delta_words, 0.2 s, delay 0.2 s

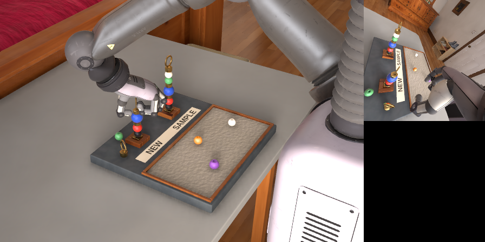R -76 577 861, -3 99 14, 98 0 21, 23, tips 14 15 90, 14 64 92, 5 37 62, -8 34 56. Base. Camera 713, 0 57 82, 100 -1 0

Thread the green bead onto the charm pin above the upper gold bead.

R left 21 down 26 away 15 tipnear 1 cw 41 open 1t500500500i500499500m500500499r500500500
